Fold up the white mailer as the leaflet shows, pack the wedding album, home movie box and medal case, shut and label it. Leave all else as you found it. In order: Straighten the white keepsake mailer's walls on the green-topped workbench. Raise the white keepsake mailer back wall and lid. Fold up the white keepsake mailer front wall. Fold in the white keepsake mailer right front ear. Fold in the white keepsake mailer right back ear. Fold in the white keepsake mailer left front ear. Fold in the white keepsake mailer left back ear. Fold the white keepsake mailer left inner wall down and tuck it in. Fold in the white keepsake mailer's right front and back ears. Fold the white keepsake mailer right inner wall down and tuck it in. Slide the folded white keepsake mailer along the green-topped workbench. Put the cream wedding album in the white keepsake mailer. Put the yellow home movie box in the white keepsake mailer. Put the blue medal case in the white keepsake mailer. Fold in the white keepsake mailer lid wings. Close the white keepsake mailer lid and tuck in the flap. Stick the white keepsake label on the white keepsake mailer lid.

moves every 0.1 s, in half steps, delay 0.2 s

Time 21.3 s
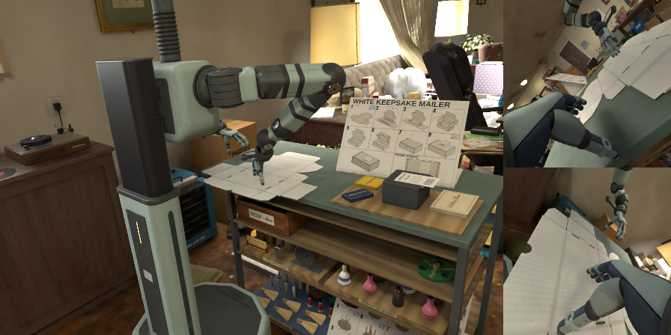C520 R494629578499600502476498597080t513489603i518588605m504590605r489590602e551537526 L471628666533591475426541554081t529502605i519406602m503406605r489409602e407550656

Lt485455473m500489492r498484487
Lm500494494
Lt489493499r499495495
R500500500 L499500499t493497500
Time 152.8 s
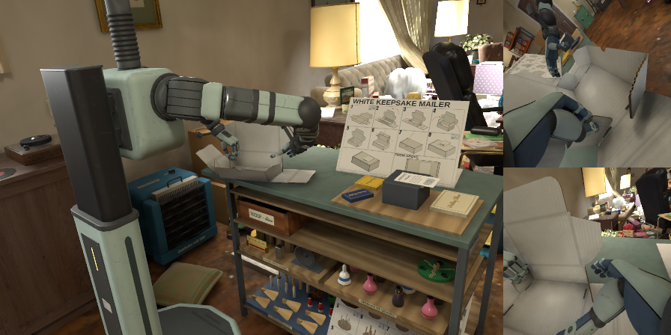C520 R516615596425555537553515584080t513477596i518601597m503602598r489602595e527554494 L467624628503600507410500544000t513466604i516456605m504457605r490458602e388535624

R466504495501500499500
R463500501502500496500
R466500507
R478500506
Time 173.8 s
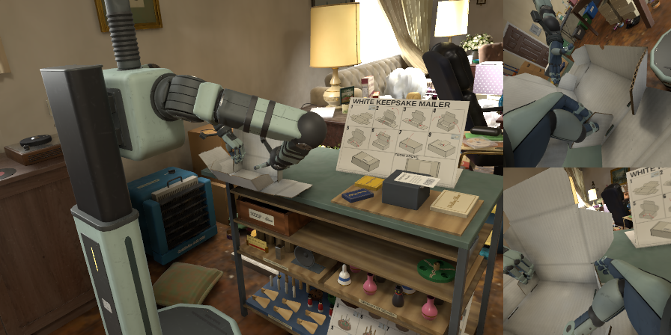C520 R504618577439551561575512565080t513469589i518610590m503611591r489611588e526559470 L473624618508599508430500571000t513466604i518455606m503457605r490459601e398533622

hold
R500502503496500498500t500503503i500497503m500497503r500496503
R503506506493498498500t500503502i500498501m500499501 Lt499477489r501505497
R500504506495498497500t500510507i500494504m500497502
R494500503t500501501i500499501
R489498499t500503502i500497502m500498501
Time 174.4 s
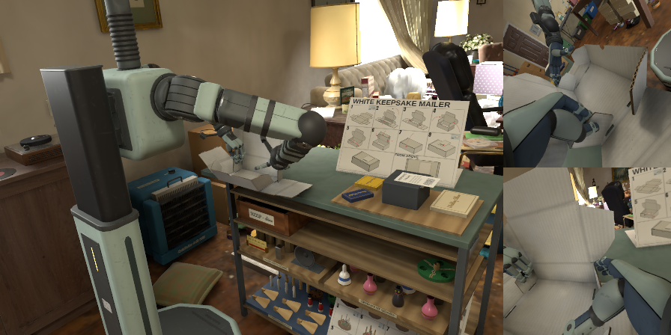C520 R505619577439553559575514565080t513471591i518608591m503609592r489608590e527558471 L473625618508599508430500571000t513466604i518455606m503457605r490460601e398533622

R487498501t500510506i500493504m500495502
R489500502499500499500t500516508i500489505m500493503
R489500502t500495497i500503498m500501501
R491498502497500500500
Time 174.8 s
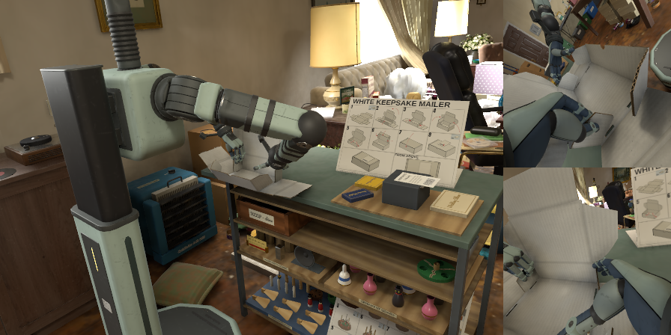C520 R503619578440554559575513565080t513480597i518601595m503606593r489607591e527558472 L473625618508599508430500571000t513466604i518456606m503457605r490460601e398533622

hold
hold
Rm501501500 Li498516492r501503498
R497498500t500498498i500502499m501502498r500502498
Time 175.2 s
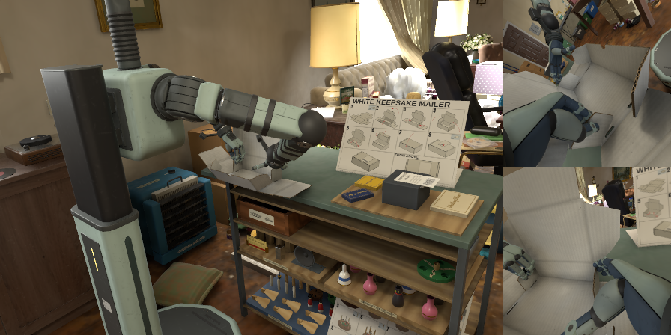C520 R502619578440555558575514564080t513474593i518605593m503608594r489607591e527558472 L472625618508599508429500571000t513466604i518456606m503457605r490460601e398533622

R492500500493500495500t500498498
R489502499488500492500t500498498m502502497 Li497515493
R490504498489500494500i500501499
R493508498m501499500 Lt498476488i497514494r500502498
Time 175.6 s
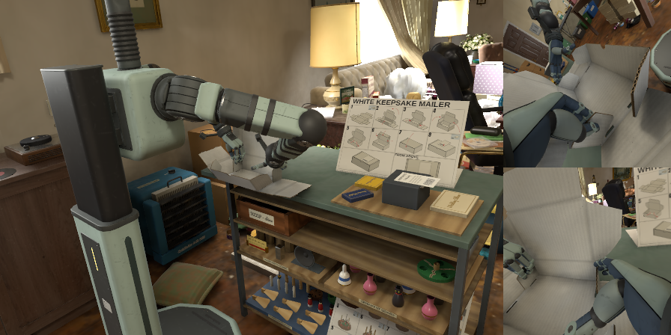C520 R501619578441558556576515564080t513471591i518608592m503611592r489609589e527558473 L472625618508599508429500571000t513467604i519456606m503457605r491460600e398533622

R496510498 Li496512494
R496512498497498500500m500497502 Li497515493
Lt499477489i499518491m501504498r500502499
Ri496500500m500496503 Li497516493
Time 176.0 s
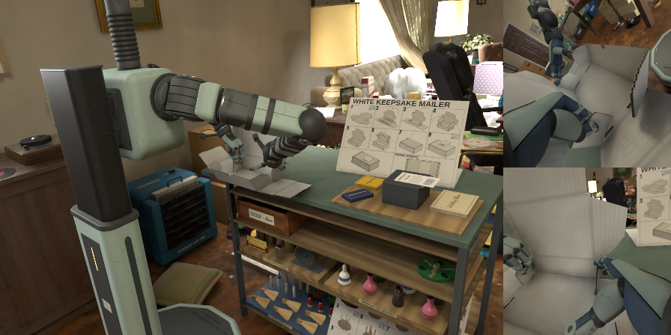C520 R501620578443561555576515563080t512470590i520609591m504612590r489609589e527557474 L472625618508599508429500571000t513466604i518455606m503457605r490459600e398533622

Rm500495503
Ri495500500
Ri494500500m501494504
R495510497
R493514498i493500499m501494504
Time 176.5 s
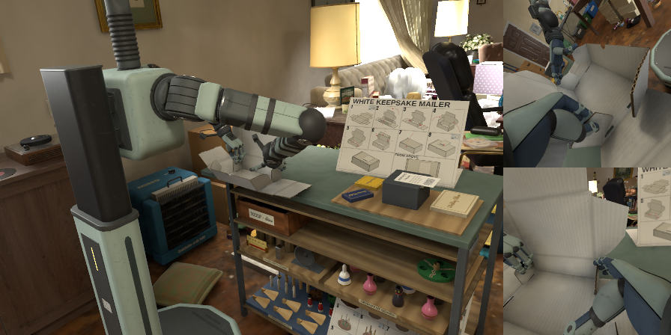C520 R500620578443562554576514563080t512470590i521608591m503612590r489609589e527557475 L472625618508599508429500571000t513466604i519455606m504457605r490459600e398533622

R492518497496498504500
R492520497i492500499m501493504
R493520498494498505500
Rm502492505
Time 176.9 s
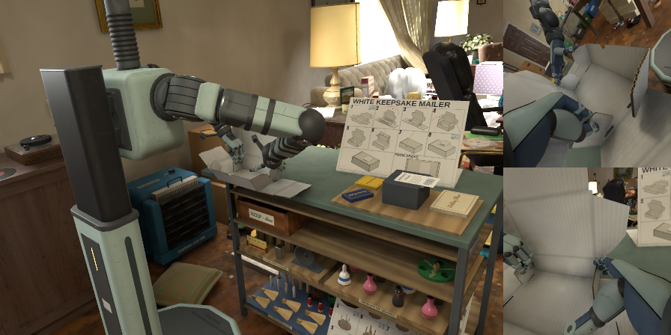C520 R500621578443562554576514563080t513470590i522609591m502612591r489609589e527558475 L472625618508599508429500571000t513466604i519455606m504457605r490459600e398533622

Ri490500500m503492505
Ri489499500m503492505
R493516495i488499500m503492505
Rm504491505 Lt499482492i498512495m500502499r500501499
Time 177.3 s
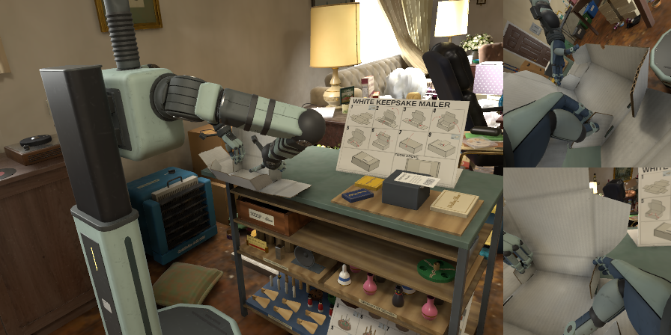C520 R500621578444562555576513563080t513470590i523609591m502611591r489609589e527558475 L472625618508599508429500571000t513466604i519455606m504457605r490459600e398533622

R493516495493498507500i487499500 Lt499494498i499504499m500501500r500501500
R493516495491498508500 Lt500501500i500499500m500499500r500499500
R495518497i486499499m504491505
R495518497491498511500i485499499m505490505 Lm500499500r500499500
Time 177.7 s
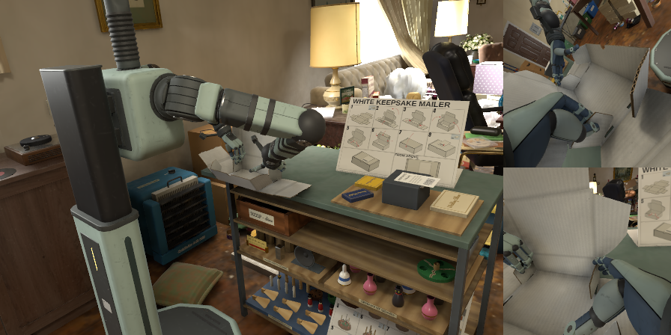C520 R500621578444562554576514563080t513470590i523609591m502610591r489609589e527558476 L472625618508599508429500571000t513467604i518455606m504456605r490459600e398533622

Ri484499499 Lt499500500i500499500m500499500r500498500
L500496500t499502500i500497500m500497500r500496500
Ri483499498 L494476500503496497500t499507499i500491499m500493500r500492501e478488506
Ri482499498 L487454501506494495500t499511499i500490499m500490500r500489502
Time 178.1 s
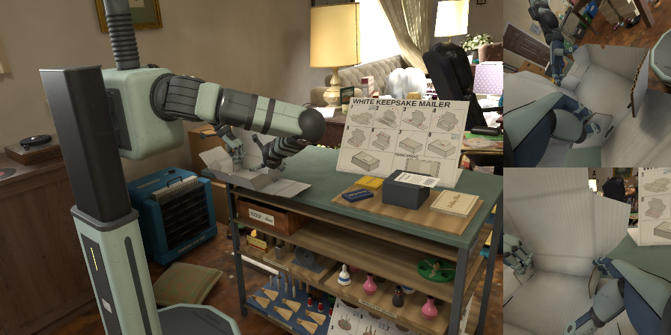C520 R500621579443562554576515563080t513470590i523608591m502610591r489609589e527558476 L472625618508599508429500571002t513469605i519454606m504456605r490458600e398533622

Rm506490505 L476446494507494493500t500513499i500489499m500488500r500488502
Ri481499498m506490506 L468452486507494493500t500511500i499490500m500488500r500488501
L459464475505496493500t500510500i499490500m500488500r500488500
Ri480499498m507489506 L455476468503498495500i499492500m500491500r500490500
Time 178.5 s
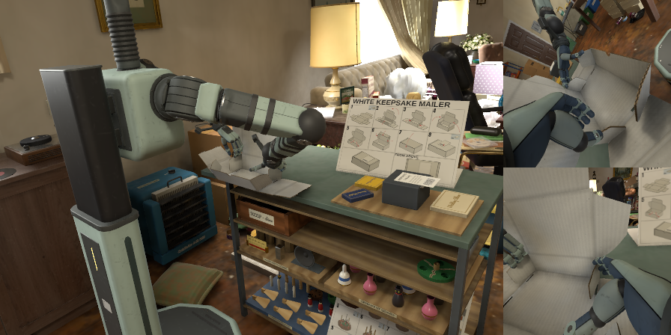C520 R500621579443562554576515563080t513470590i523608591m502610591r489609589e527558476 L469616617511599513426499568026t512481604i518442605m504443605r490444602e391528623

Ri479499498 L452484465504500496500i500495500
L451488463r500497500
Ri478498497 L451488463503500497500e448498499
Ri477498497m508488506 L455490465503500497500e448502499
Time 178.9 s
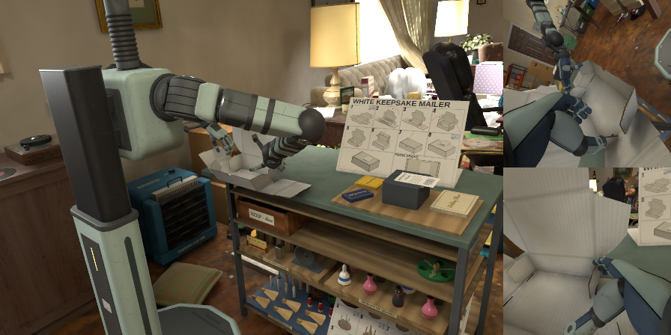C520 R500621579443562554576515563080t513470590i523608592m502610591r489609589e527558476 L459611610515598516425500567043t512488604i518433605m503433605r490433602e379523624

L473492479
Ri476498497 L491498492
L499500499500500500500
Ri475498496m509487506
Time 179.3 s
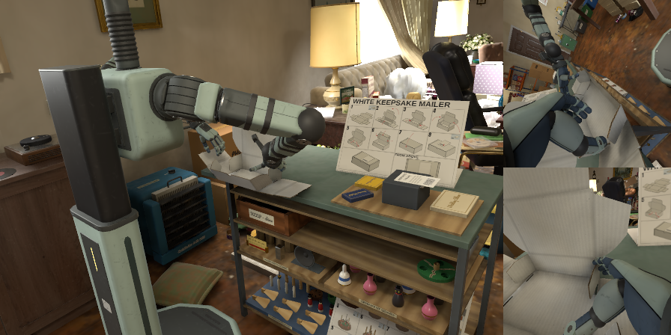C520 R500621579443562554576515563080t513470590i523608592m502610592r489609589e527558476 L452609605516597518425500567044t512489604i518432605m503432605r490432602e370523624

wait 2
Ri475499496
Rm510487506 L501500501
L500502503
hold
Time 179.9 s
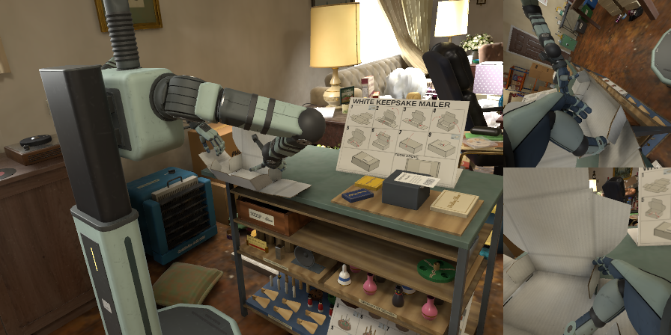C520 R500621579443562554576515563080t513470590i523608592m502610592r489609589e527558476 L452609604516597518425500567044t512489604i518432605m503432605r490432602e369523623

hold
Rm510486506
hold
Ri475500496m511486506 L500512500t500496500i500504500m500503500r500503500
L500534497t500495500i500505500m500505500r500505500
L500550497i500505500r500505500
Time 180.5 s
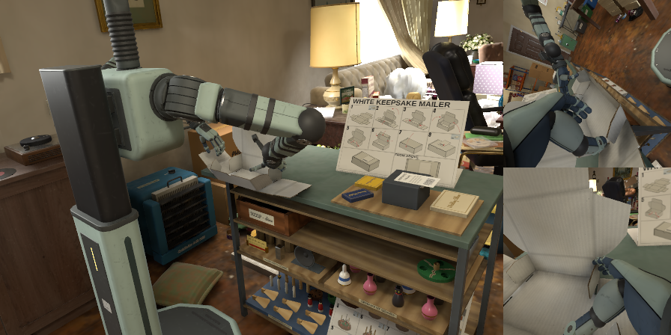C520 R500621579443562554576515563080t513470590i523608592m502610592r489609589e527558476 L452609605516597518425500567044t512489604i518432605m503432605r490432602e369523623

Ri473499495 L500556497t500496500i500505500m500504500r500505500
Rm511485506 L502542496i500505500m500504500r500505500
R492520494 L503520495t500497500i500505500m500504500r500505500
Ri473499494 L506504495t500497500i500505500m500504500r500505500
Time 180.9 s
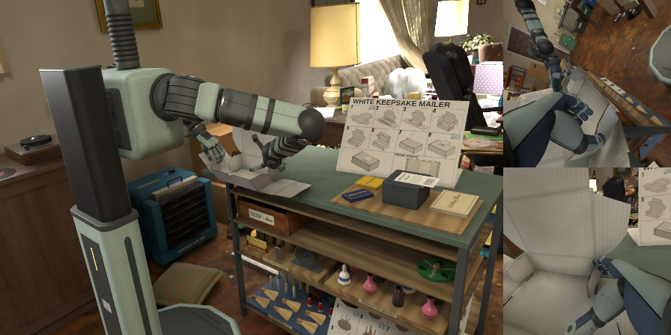C520 R500621579443562554576515563080t513470590i523608592m503610592r489609589e527558476 L452618604516597518425500567034t512484604i518438605m503438605r490438602e373528624

L509498495i500505500m500504500r500505500
L509498495t500497500i500505500m500504500r500505500
Rm510485507 L506500495i500505500m500504500r500505500
L506500495t500497500i500505500m500504500r500505500
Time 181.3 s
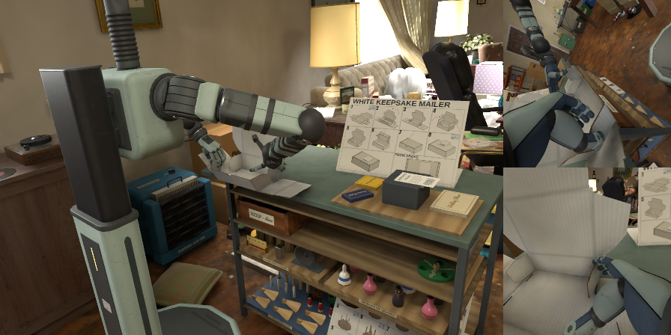C520 R500621579443562554576515563080t513470590i524608591m503610592r489609589e527558476 L453621603516597518425500567026t513481604i518444605m504442605r490443602e375529625

L507498493t500496500i500505500m500504500r500505500
Rm510484507 L507498493i500505500m500504500r500505500
Ri472500495 L506500495t500496500i500505500m500504500r500505500
L504500496t500501500i500505500m500504500r500505500
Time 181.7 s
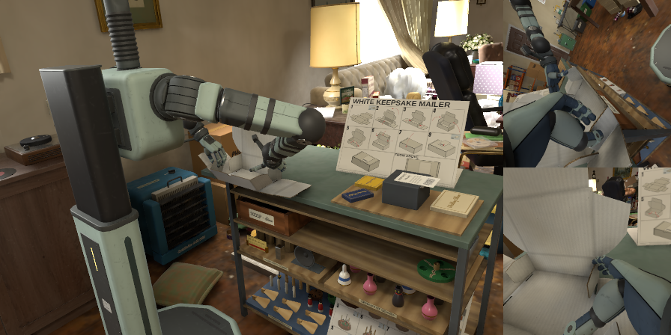C520 R500621579444563554577515563080t513470590i524608591m504610592r489609589e527558476 L455621602516597518425500567017t512478604i518451605m504448605r490450602e377529625

Li500505500m500504500r500504500
Lm500504500
Lm500505500
Lt500498500m500503500
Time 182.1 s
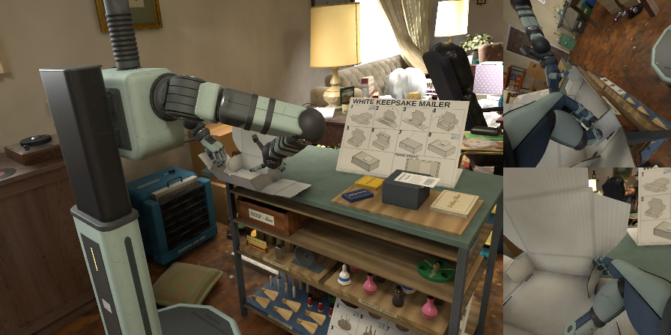C520 R500621579444563554576515563080t513470590i524608591m504610592r489609589e527558476 L456621601516597518425500567011t512478604i518456606m504453605r490456602e378529625

Ri472500494 Lt501492499i500503499m500500499
Lt501485497i499508497m500501499r500504500
Ri472501494m509483507 Lt502480494i499511495m500503498
Li499510495
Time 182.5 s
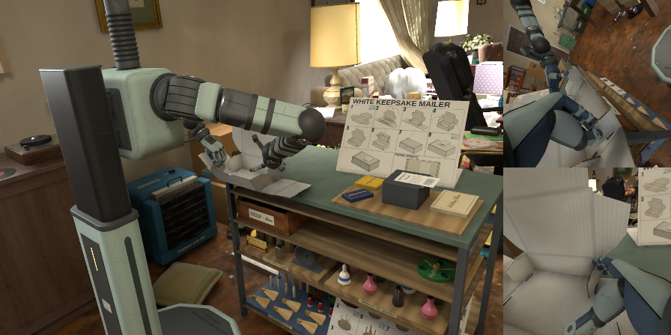C520 R500621579443562554576515563080t513470590i524608591m504610592r489609589e527558476 L456621601516597518425500567008t512478604i518459605m504457605r490457602e378529625

Lt502483494i498512495m500504499r501504498
Lt502483494m500504499r501505497
L503500503497500503500i500512494
L512502511487500512500t502482493m500502499r501503498
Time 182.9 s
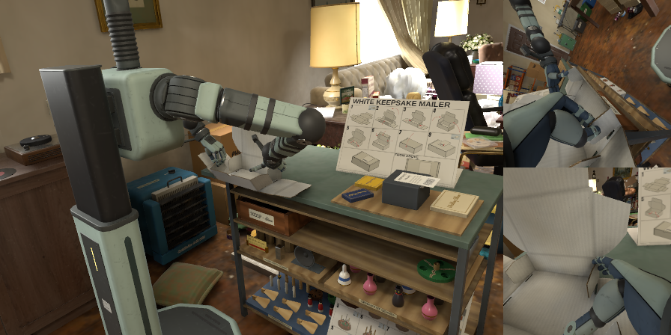C520 R500621579443563554576515563080t513470590i524608592m504610592r489609589e527558476 L456621601516597518425500567000t513471604i516461604m503459603r489460603e378529625

L520506520479500522500
L523510523475498526500
Rm509482507 L523514523473498527500
L522518521472500525500
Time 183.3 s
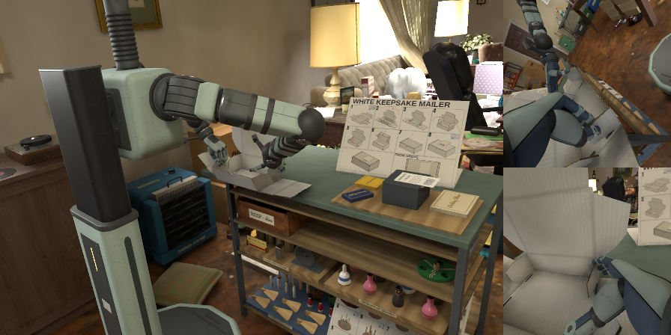C520 R500621579444563554576515563080t513470590i524608591m504610592r489609589e527558476 L457621602511599512426500567000t513472604i517462604m503460603r490460602e383529624

L519520518475500523500
L511514509484500515500
hold
hold
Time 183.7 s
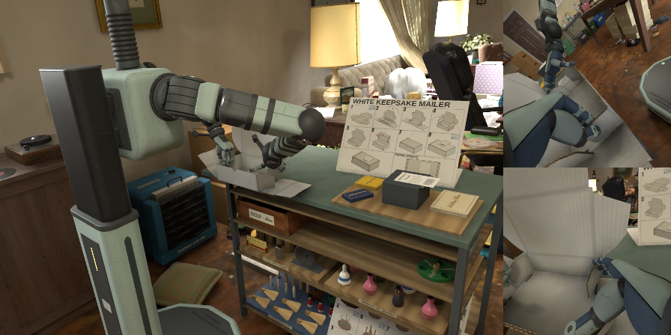C520 R500621579443562554576515563080t513470590i524608592m504610592r489609589e527558476 L462624607489599490426499567000t512472604i517462604m503460604r490460602e396532623

Rm509482507 Li499510495r500503498
R492522494497498505500
R492524494498498504500i472501493
R491526492499496501500
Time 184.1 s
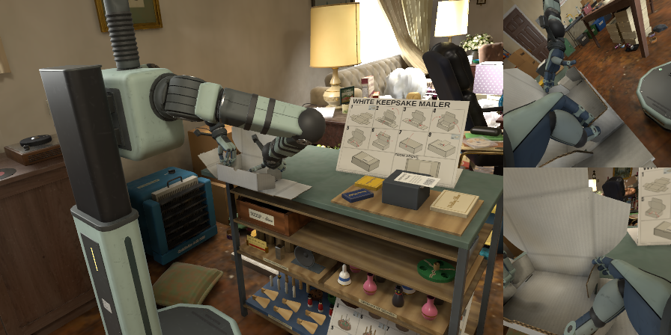C520 R500621579443562554576515563080t513470590i524608592m504610592r489609589e527558476 L462624607487598487426499567000t512472604i517462604m503460604r490459602e398533622

R491526492499496501500i472502493 L497506500i497509496m501503498r501503499
R491526492500498503500
R492526494500498503500
hold
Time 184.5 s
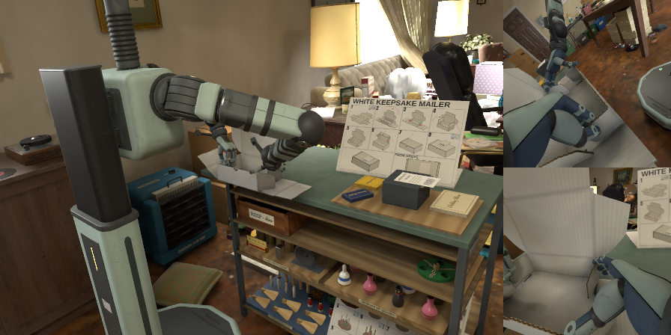C520 R500622579446563556577509563080t513470590i524608591m504609592r489609589e527559476 L462624607487598487426499567000t513472604i519462604m503460604r489459602e398533622

hold
Ri472500494
hold
Rt497500500 Lt501486496i497507497m500502499
R490524495495498507500t497501501i472500495 L497504500t500495499i499502499m500501500r500501500
R492526497497498505500 L496502501t500501500i501500500m500499500r500499500
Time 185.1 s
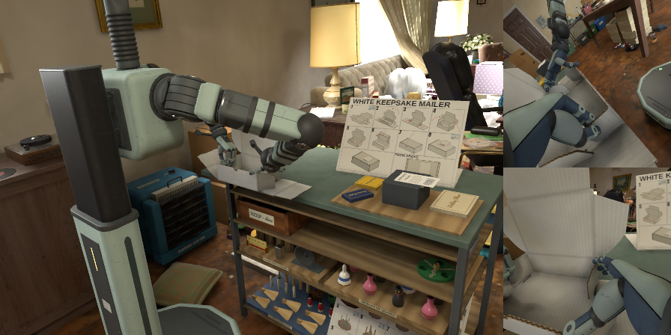C520 R500623578447562558577506564080t514470590i524609591m504609592r489609589e526560475 L462624607487598487426499567000t513472604i519462604m504460603r489459603e398533622

hold
Rt495501501 L494502503i501499501m500499500r500499500
R490526495494498505500 L494502503t500500499i501498501m500498500r500498500
Rt494501501 L496500504t500502499i501496501m500496500r500496500
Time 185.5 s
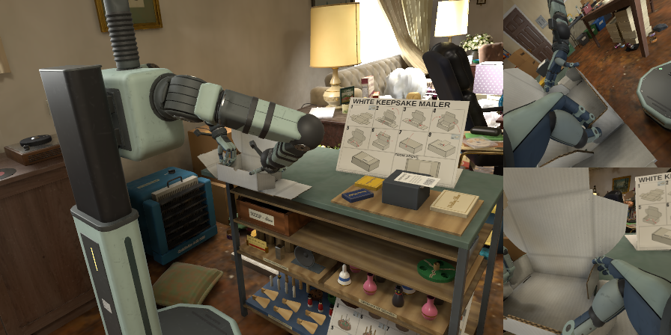C520 R500623579448562559577505564080t515470590i524609591m504609592r489609589e526561475 L462624607487598487426499567001t513475604i519462604m504459603r489458603e398533622

Rm508484507 Lt500506500i501490501m500490501r500491500
Rt493501500 Lt500507501i500483501m500489502r500488500
Rt493501500i472499495 Lt500504501i499484500m500491501
Rt492501500 Lt500500501i498492499
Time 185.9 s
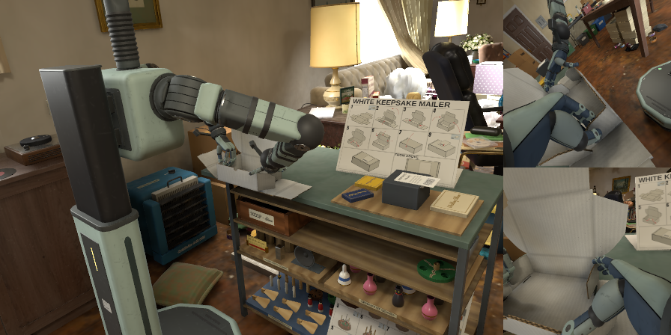C520 R500623579448562559577505563080t515470591i524609591m503609592r489609589e526561475 L461624607487598487426499567012t512478604i520455606m504452604r489452602e397533622

Lt500498500i498499499
Rt492501500 Lt500497500i499501500
Rt492501500 L499494501501500499500t500497500
Rt491501500 L493464501507498493500e468478507
Rm509485507 L486434502512496484500e439460509
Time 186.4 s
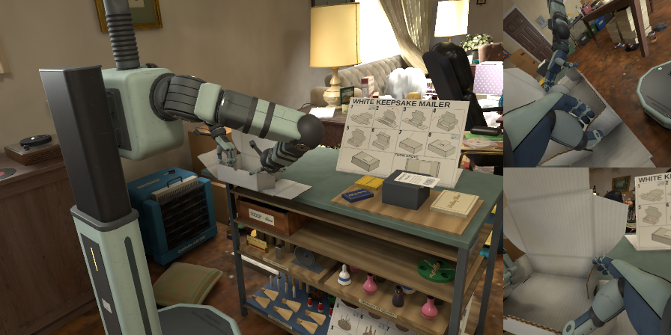C520 R500623579448562559577505563080t514470590i524609591m503609592r489609589e526561475 L461624608487598487426499567021t512479604i518444605m504445605r489445602e397533622

Rt491502500 L475434520504498478500e423470510
L468452542494498473500
Rt491502501 L464462556487498471500
R493526495 L459466559485500471500
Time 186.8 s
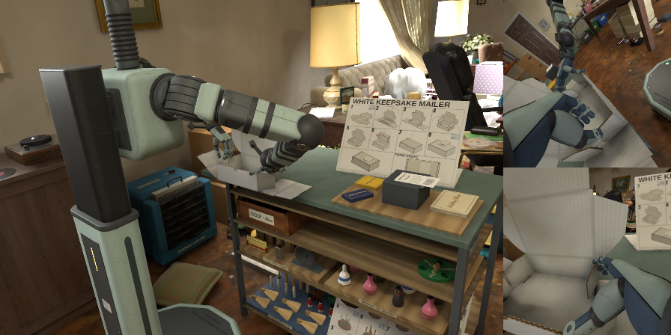C520 R500623578448562559577505563080t514469590i524609591m503609592r489609589e526561475 L459614609497600492425503566019t512477605i518445605m504445605r489445602e386527624

L454468563483500472500
Rm509485507 L448474565483498475500
L441486566481498476500
Rt491502501 L437500567480500475500
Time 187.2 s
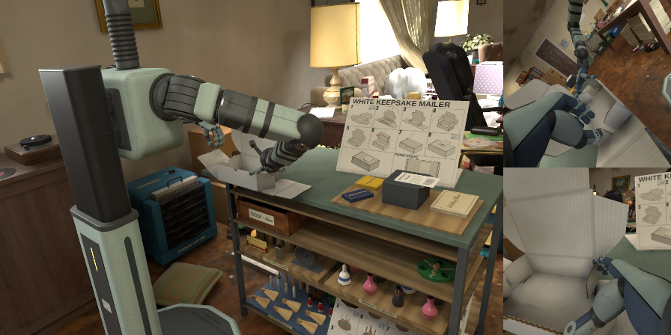C520 R500623579448562559577506563080t513470590i524609591m503609592r489609589e526561475 L451606621519597482427526564019t512477605i518445605m504445605r489445602e370529624

Ri472498495m509486506 L437514567479500476500
L441526561480500478500
Ri472498496 L458550540481500479500
R493528495496496504500 L478574520483500481500
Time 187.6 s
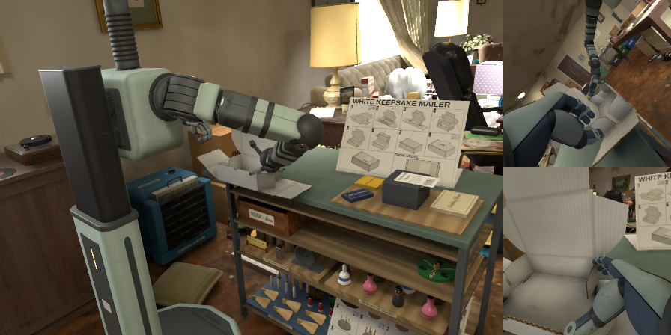C520 R500623579448562559577506563080t513470590i524609591m503609593r489609589e526561475 L438604635536588469434547558019t512477605i518445605m504445605r489445602e362537623

L495584507484500482500
L506582497485500484500
L522564477489500488500
Ri473494499m506495501 L538542461493498493500
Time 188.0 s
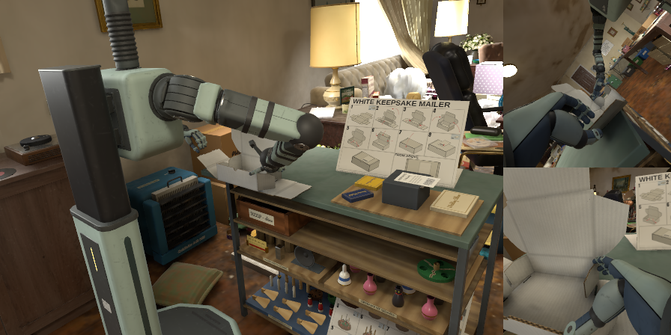C520 R500623579448562559577506563080t513470591i524609590m503609593r489609589e526561475 L432615641547578459441562552019t512477605i518445605m504445605r489445602e368559621

Rm502500500 L531518472
Ri476490502m500504499 L513506488m499499501
Rt493501499i477488503m499506498 L503500497500500500500
Ri477487504m499509497
